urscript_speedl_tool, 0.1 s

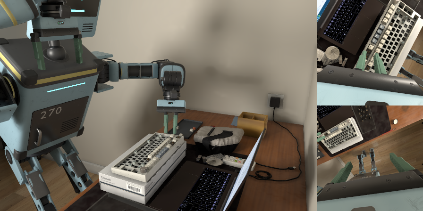R -281 103 737, 1 100 0, -61 0 -79, 110. L 36 412 933, -7 90 -43, -98 2 19, 23. Base. Camera 1319, -1 31 95, 100 2 0

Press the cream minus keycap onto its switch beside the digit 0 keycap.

speedl(in_tool([0.000, 0.000, 0.000, 0.00, 0.00, 0.00]), a=5) # right
rq_move(0) # right
speedl(in_tool([-0.254, -0.090, -0.093, 0.33, -0.16, -0.82]), a=5) # left
rq_move(202) # left
set_base([0.000, 0.000, 0.00])
